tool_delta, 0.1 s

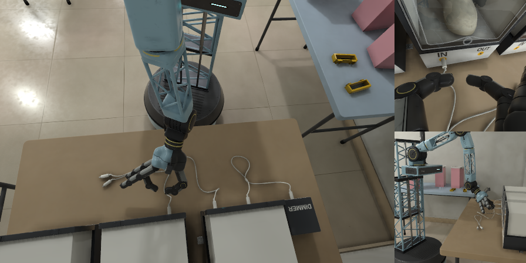R -71 790 91, -23 63 -74, -97 -13 19, 22, tips 0 -24 158, 30 125 157, 0 21 161, -30 124 157. Camera 883, 7 92 38, 100 -7 0

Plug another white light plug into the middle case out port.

R489534496485496511500t500499500i500500500m500500500r500500500
